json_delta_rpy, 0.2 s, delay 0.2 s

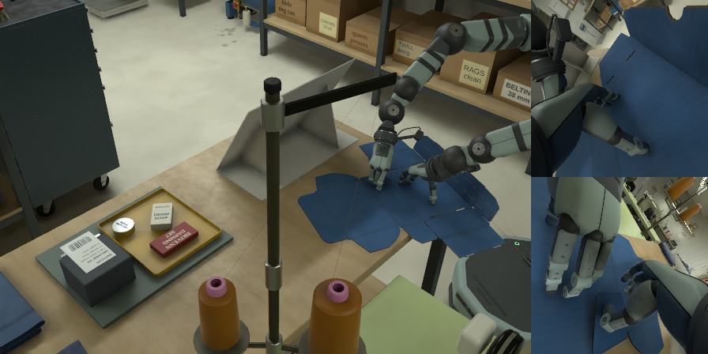R 655 -34 839, 6 10 -99, 62 78 11, 30, tips 14 9 91, 13 68 91, 6 37 63, -8 34 56. L 567 16 832, 3 -2 -100, -19 98 -3, 81, tips 15 12 102, 17 -86 105, 3 -92 105, -10 -88 102. Base. Camera 1305 1029 1808, -23 -76 -61, -96 30 -1

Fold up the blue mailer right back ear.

{"right": {"position": {"x": 0.1, "y": -5.6, "z": 16.1}, "rotation": {"roll": 0.0, "pitch": 0.0, "yaw": 3.9}, "grip": 0.35, "thumb": {"thumb_x": -1.4, "thumb_y": 1.4, "thumb_z": -0.9}}, "left": {"grip": 0.93, "thumb": {"thumb_x": -0.1, "thumb_y": -1.1, "thumb_z": 0.9}, "index": {"index_x": -0.5, "index_y": 0.6, "index_z": 1.6}, "middle": {"middle_x": 0.0, "middle_y": 1.1, "middle_z": 0.0}}}
